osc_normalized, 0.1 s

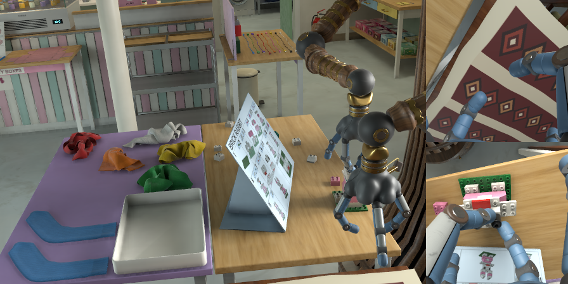R 369 342 149, 2 1 -100, 83 55 2, 11, tips 0 -16 178, 115 0 177, 0 14 179, -115 0 177. L 451 706 158, 0 0 -100, -99 15 0, 53, tips 0 36 166, 146 0 158, 0 -36 166, -146 0 158. Base. Camera 858 1739 909, -2 -91 -41, -99 6 -8

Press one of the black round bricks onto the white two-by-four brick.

[0.002, -0.001, -0.008, 0.000, 0.000, 0.000, 1.00, 0.000, 0.000, 0.000, 0.000, 0.000, 0.000, 0.000, 0.000, 0.000, 0.000, 0.000, 0.000, 0.000, 0.000, 0.000, 0.000, 0.000, 0.000, 0.46, 0.000, 0.000, 0.000, 0.000, 0.000, 0.000, 0.000, 0.000, 0.000, 0.000, 0.000, 0.000, 0.000, 0.000, 0.000]
